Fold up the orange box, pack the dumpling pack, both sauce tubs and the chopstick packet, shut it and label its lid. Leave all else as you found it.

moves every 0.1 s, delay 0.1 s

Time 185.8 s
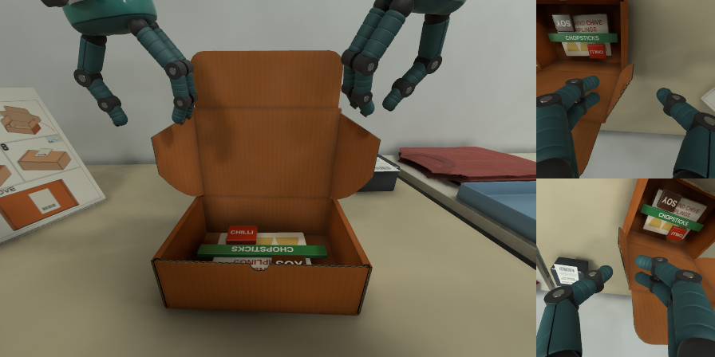C524 R537504321487595529407499462026t500476645i512520647m488519647e611453271 L460510325513598511401513501074t500548644i512458647m488457647e397438270 E500524

R509475513510460510500e521504479 L479514513477470480500e490524502
R493480519510459513500e506519498 L494521516481476480500t500499500e497527508
R480483524510458516500e493530515 L506526518485481480500e501532511
R474490524508460516500 L512526517488484481500e503533511
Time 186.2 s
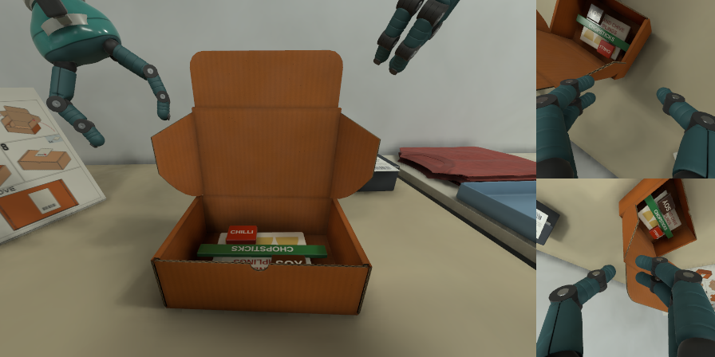C524 R540493327456586526444497417024t500479646i512520647m488520646e620457263 L451515330542590491418533453077t500548645i512454647m488454646e392449271 E500524

R472494521508466514500 L511523515490486483500e502533508
R473502514506476510500 L507515510494490489500e500526504
R476512507503487505500 L504510504497495494500e499518502
R480514503502494502500 L503502502499498497500
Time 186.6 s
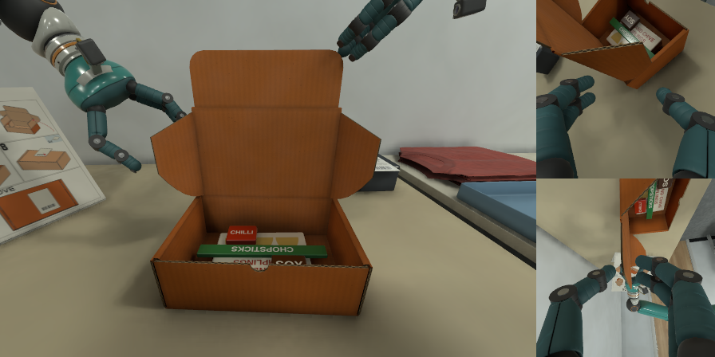C524 R529490335431572506491500400024t500479646i512520647m488520646e611468273 L456525336564576489439541432076t500547645i512454647m488454646e393462275 E500524

R483517501
R486515501
R490511500
R494506500
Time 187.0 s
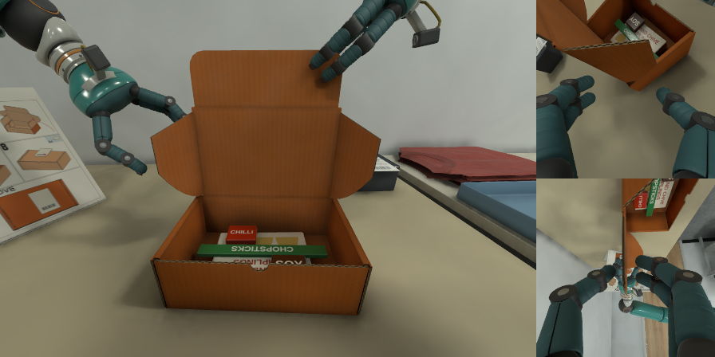C524 R521497336429571503497501400024t500479646i512520647m488520646e606472277 L457526336566574489442542431076t500547645i512454647m488454646e392464275 E500524

hold
hold
hold
Rt500505500i500495500m500495500
hold
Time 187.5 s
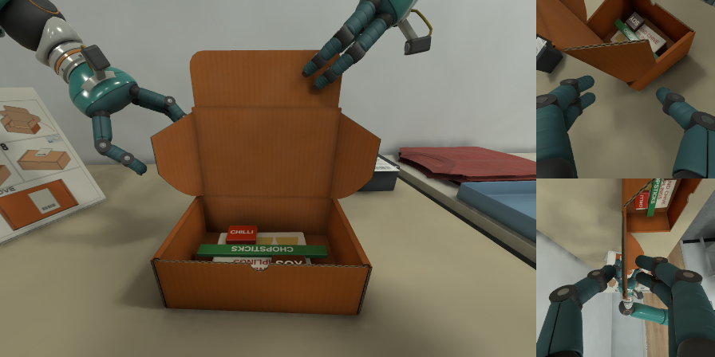C524 R519498336429571504496501400023t500479646i512520647m488520646e605473277 L457526336566574489441542431076t500547645i512454647m488454646e392464275 E500524

Rt500505500i500495500m500495500
Rt500505500i500495500m500495500
Rt500505500i500495500m500495500
Rt500505500i500495500m500495500
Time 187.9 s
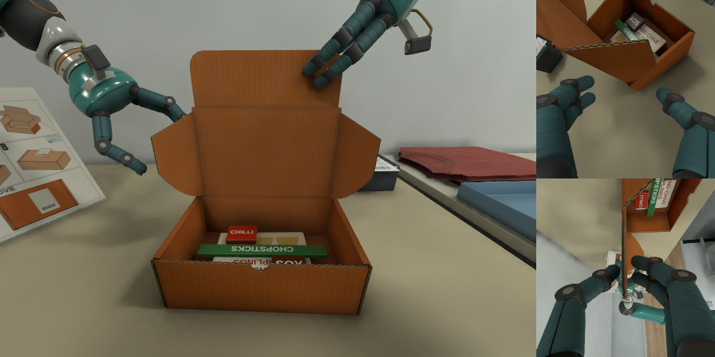C524 R519498336430571504496501400011t500485646i512514647m488514647e605473277 L457526336566574489441542431076t500547645i512454647m488454646e392464275 E500524

Rt500505500i500495500m500495500
Rt500505500i500495500m500495500
Rt500505500i500495500m500495500
Rt500501500i500497500m500495500
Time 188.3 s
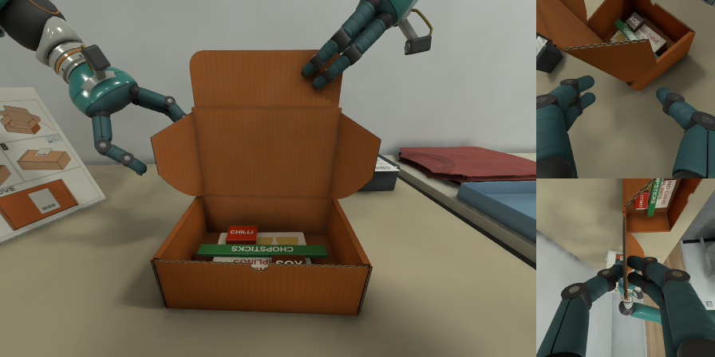C524 R519498336430571504496501400001t500491646i512509647m488509647e605473277 L457525336566574489441542431076t500547645i512454647m488454646e392464275 E500524

Rt500508496i500493497m500494497
Rt500517490i500487493m500488493
Rt500524485i500482490m500483490
Rt500523486
Ri500482491
Rt500522487
hold
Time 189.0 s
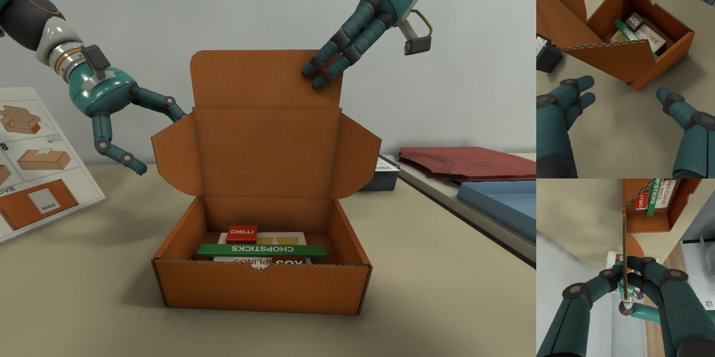C524 R519498336430571503496501400000t500493645i512507646m488507646e605473277 L457525336566574489441542431076t500547645i512454647m488454646e392464275 E500524

hold
R500500497508500500500
R500500493516500500500
R501502489523500500500
R501503487528500499500
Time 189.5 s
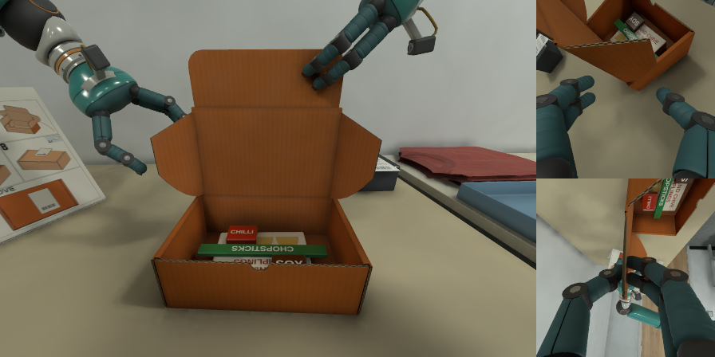C524 R519498334430570515496517402000t500493645i512508646m488506646e609473275 L457525336566574489441542431076t500547645i512454647m488454646e392464275 E500524

R501506487530500499500e526499476
R500508488530500499500
R501510489529500499500i500480490m500486494
R501513490528500499500
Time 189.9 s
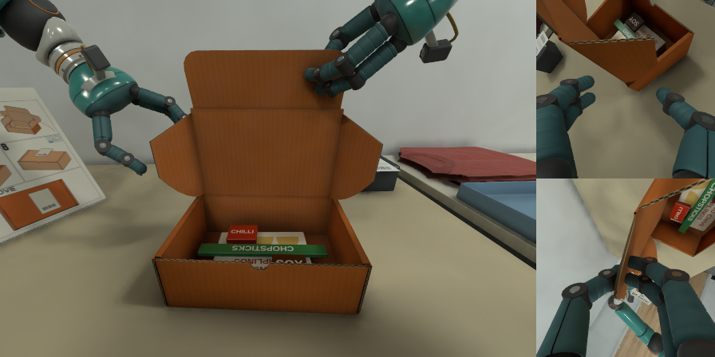C524 R519500329431558544497558418000t500492645i512509646m488504645e620473265 L457526336566574489441542431076t500547645i512454647m488454646e392464275 E500524

R501516491529500499500m500489495e511535481
R501517492529500499500e507551480
R501518495529501499500
R502519497530501499500
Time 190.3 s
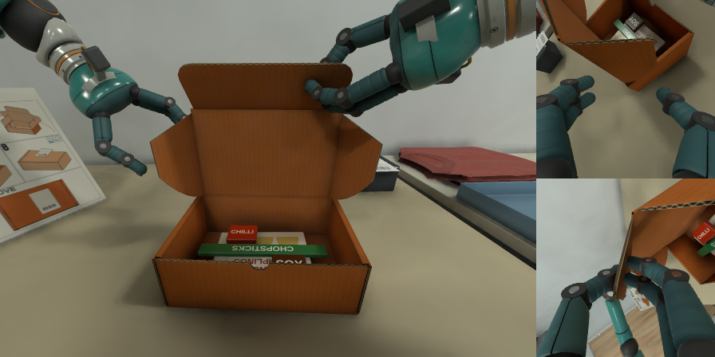C524 R518503325431535563498587451000t500491645i512507646m488503645e625486256 L457526336566574489441542431076t500547645i512454647m488454646e393464275 E500524

R502519499530501499500
R502519500530502499500i500483492
R502520502530502499500
R502520503530502499500 L500500500
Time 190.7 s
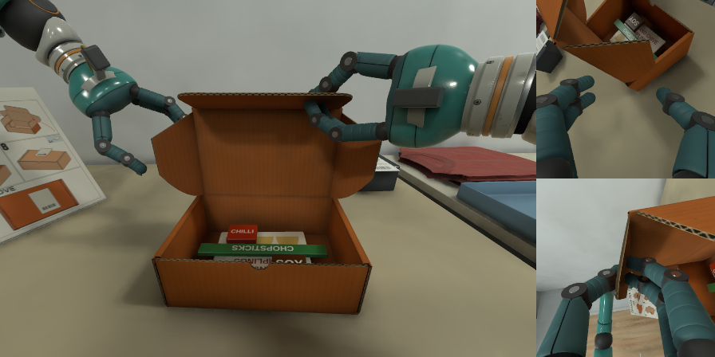C524 R518508323431504572499600494000t500491645i512507646m488504645e622512244 L457526336566574489441542431076t500547645i512454647m488454646e392464275 E500524

R503520505529502498500
R503520506529502498500
R503518507525502499500t500525486
R502516506519501499500e456530482
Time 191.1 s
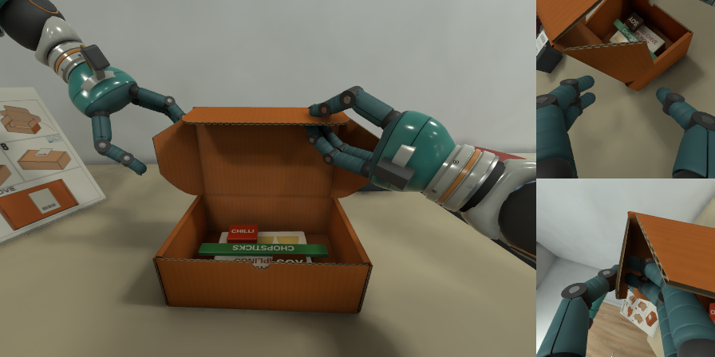C524 R518513324431474567501593537000t500491645i512507646m488504645e606538228 L457525336566574489441542431076t500547645i512454647m488454646e392464275 E500524

R502512504511501499500e475515492
Re490506497
hold
hold
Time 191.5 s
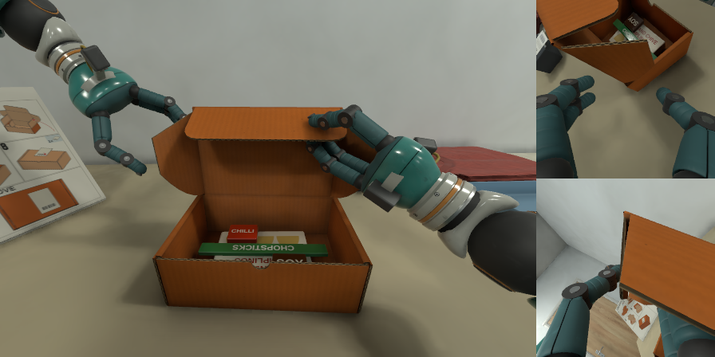C524 R518516325431465563502586550000t500492645i512507646m488505646e594546223 L457526336566574489441542431076t500547645i512454647m488454646e392464275 E500524

R502502503496501501500t500520490i500486494m500489495
R502501502492501501500t500508497i500495498m500496498
R502499501489501500500t500499500i500501500m500501500
R502497499486501501500t500498500i500502500m500502500
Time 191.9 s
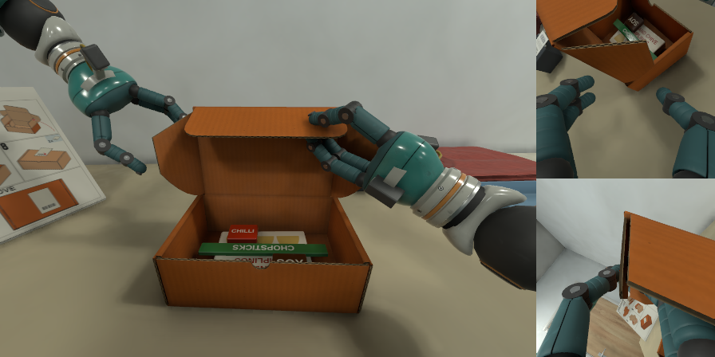C524 R518515324431469565501589545000t500491646i512507646m488506646e597544224 L457525336566574489441542431076t500547645i512454647m488454646e392464275 E500524

R504494497481501501500t500497499i500503500m500503500
R507491493476500501500t500498499i500504500m500505500
R513487487473500501500t500491498i500511500m500512500e552443520
R518485482472500501500t500481498i500519500m500520500
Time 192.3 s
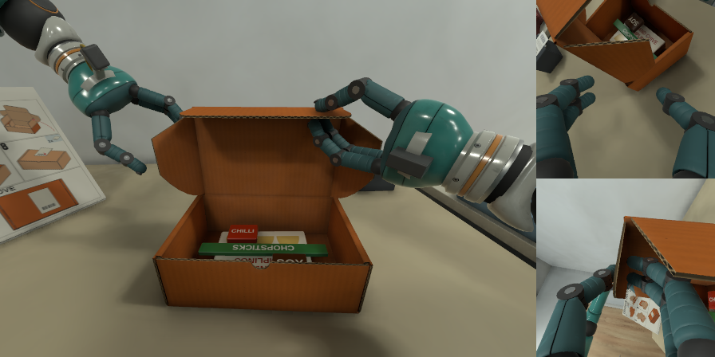C524 R521512322432488572500599516007t500485646i512510646m488509646e613531230 L457525336566574489441542431076t500547645i512454647m488454646e392464275 E500524

R521485480472501503500t500474498i500526500m500523501
R523486482473504505500t500468498i500529500m500527501
R523488487471508509500t500481500i500521500m500522500
R522491492467512514500t500492501
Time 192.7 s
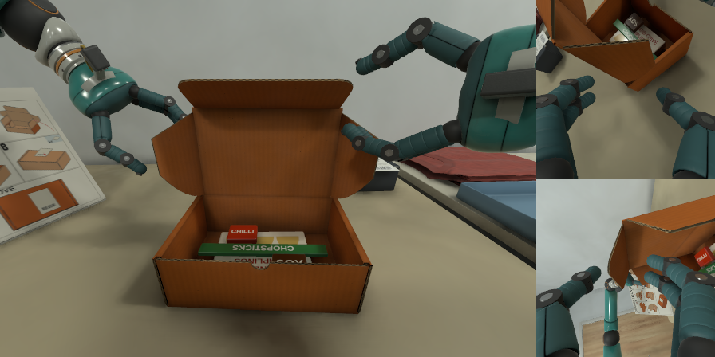C524 R530506314435516574494596474063t500456644i512538647m488535647e631505233 L457526336566574489441542431076t500547645i512454647m488454646e392464275 E500524

R521493496465516517500
R520495500464520518500m500503500e504479507
R519497503463521519500e500485511
R518500507463522519500
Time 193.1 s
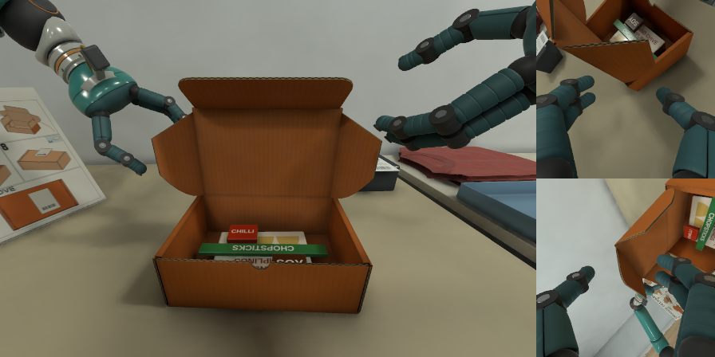C524 R539504313448541575460566436076t500453645i512546646m488546646e635492234 L457525336566574489441542431076t500547645i512454647m488454646e392464275 E500524

R515502511464523519500
R512504515465524519500
R511507518464525518500
R511508519464525518500
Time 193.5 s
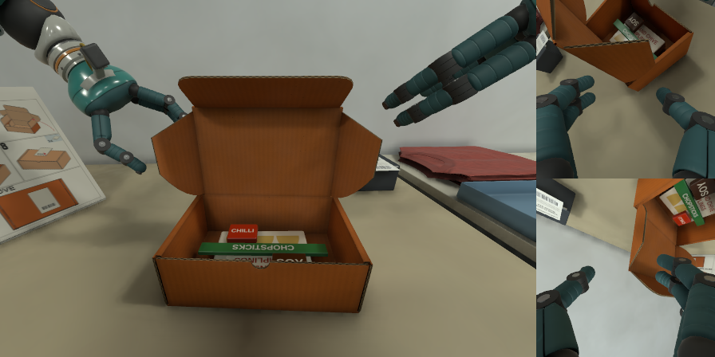C524 R546506318458565563424513436076t500453645i512546646m488546647e633488242 L457525336566574489441542431076t500547645i512454647m488454646e392464275 E500524

R509509518465525518500
R508511517465526517500
R503513516465526516500
R499515514465525516500
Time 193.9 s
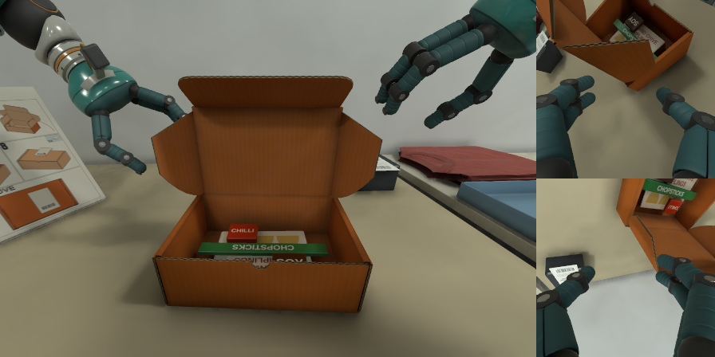C524 R550510325458582540409465477076t500453645i512546646m488546647e626489253 L457525336566574489441542431076t500547645i512454647m488454646e392464275 E500524

R495518512465525516500
R492521511465525516500
R490522510464525515500
R490522509464524515500
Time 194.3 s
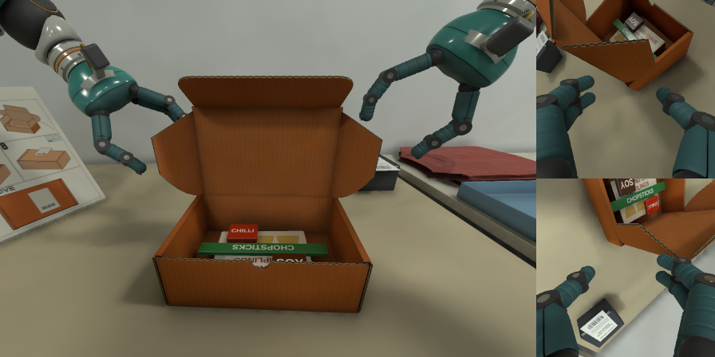C524 R548518330447584512423446534076t500453645i512546646m488546647e618493263 L457525336566574489441542431076t500547645i512454647m488454646e392464275 E500524

R492520508470519513500
R494516507477514510500
R497508504488508505500
R499503501496503502500
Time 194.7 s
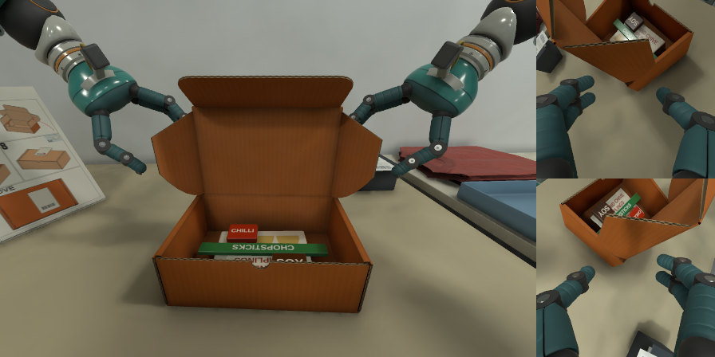C524 R544525332434575494446457573076t500453645i512546646m488546647e610498268 L457525336566574489441542431076t500547645i512454647m488454646e392464275 E500524

hold
hold
R491500499502500499500 L509500499501500500500
R482500498503500499500 L517500497503500500500e499506499
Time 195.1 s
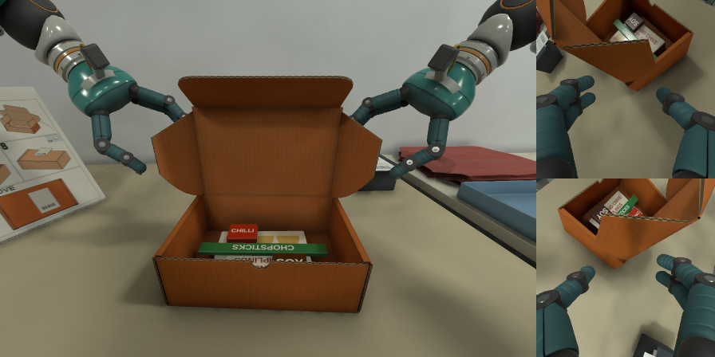C524 R544526333433574495447458574076t500453645i512546646m488546647e609499268 L457525336566574490442542431076t500547645i512454647m488454646e392464275 E500524

R476500498504500500500 L522500496504500500500
R476500498504500500500 L523501497503500500500
R478501499 L522501498502500500500
R482499500502500500500 L518500498502500500500
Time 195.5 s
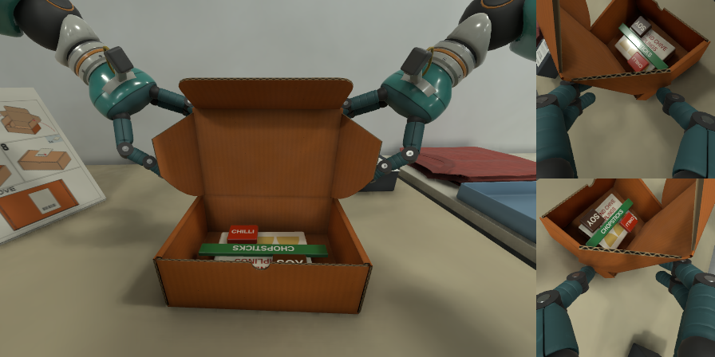C524 R534526332434575498447454571076t500453645i512546646m488546647e607501269 L467526335566575493441545433076t500547645i512454647m488454646e393466275 E500524

R484500499502500500500 L515500497502500500500
R486501497503500500500 L514500496503500499500
R489501495507501500500 L511501494507500499500
R492502491511501500500t500501500 L507503490511500500500e489493491
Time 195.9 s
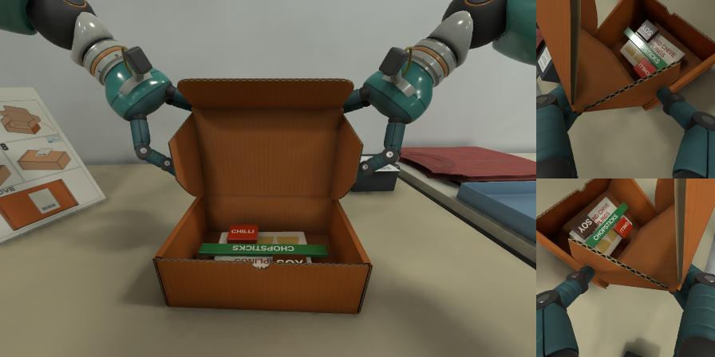C524 R527526331434575501447452569077t500452645i512546646m488546647e604502270 L473526334566575496442549435077t500548645i512454647m488454646e394465276 E500524

R496504488515500500500 L503504487515500500500e483492486
R499505486518500500500 L501505485518500499500t500499500e480493482
R500507485519500500500t500502500 L500507484518500499500
R500506486519500500500 L499507485518500499500i500502499
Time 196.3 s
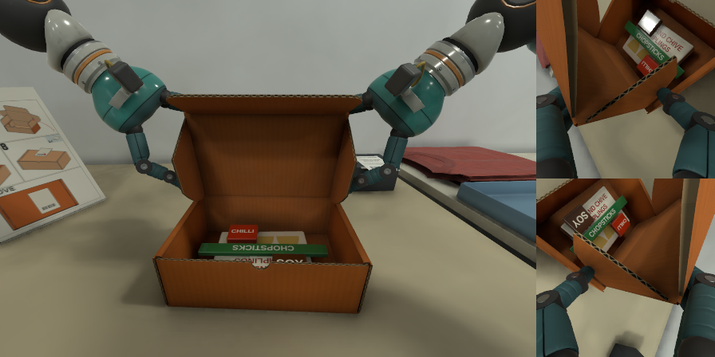C524 R526528326434573519446437556077t500452645i512546646m488546647e610506263 L474528329567573514442563448077t500548645i512453647m488454646e387463270 E500524

R500509486518500499500 L499510486518500499500t500499500
R499509487517500499500 L499510487518500499500e494486491
R499508490514500500500 L500508491514500500500t500499500e501481498
R500505494510500500500i500498500 L500505494509500500500i500504500e504483501
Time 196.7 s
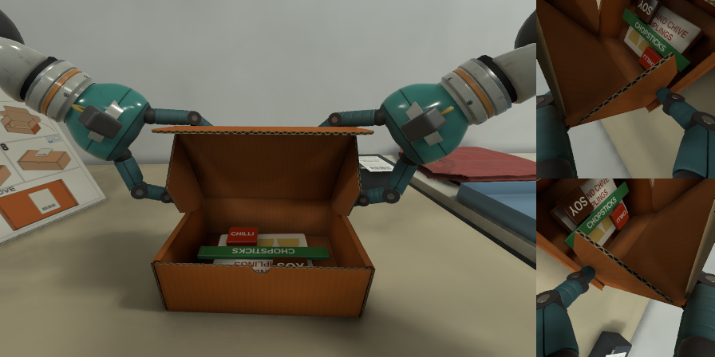C524 R525531321435566537446425538076t500453645i512547646m488546647e617511252 L474531323568566532443575467077t500547645i512452646m488454646e382459264 E500524

R500505496507500500500 L501506493507501499500e500498499
R500503496507500500500 L502505493507501499500t500499501i500504501
R500504495508500500500 L500506494508500499500i500504501
R500505494510500500500 L497508496511500500500i500504501
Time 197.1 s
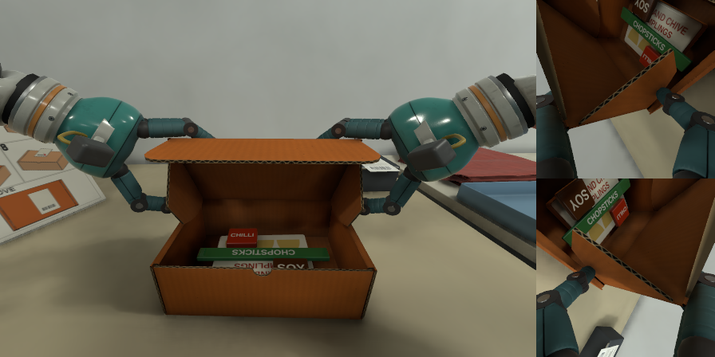C524 R526533319435562545445421529075t500453645i512546646m488546647e619514247 L475533320569562539443579475077t500547646i512453646m488454646e381459263 E500524

R501505494511500500500t500500501i500501500 L497509496512500500500
R501504495509500500500 L497509497510499500500
R500502497507500499500 L497507498507499500500i500506500
hold
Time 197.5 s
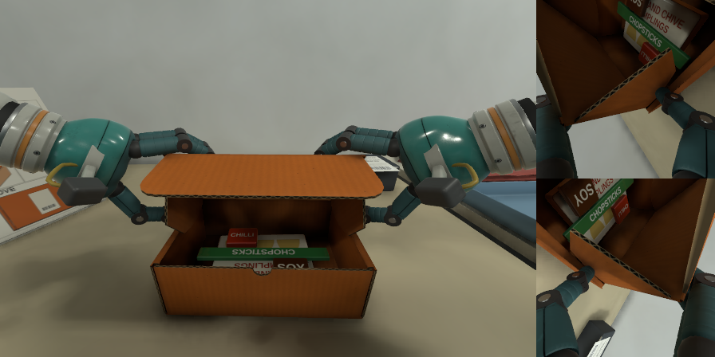C524 R526535317435555553445418517077t500452646i512546646m488546647e620518240 L474536319569555547444582487076t500546646i512452647m488454646e374475256 E500524

R500501500t500502500 L498503501t500500499
Lt500501499i500507500
R500500500t500502499
R500499500 Lt500502499
R504492499497503500500 Lt500502500i500508500
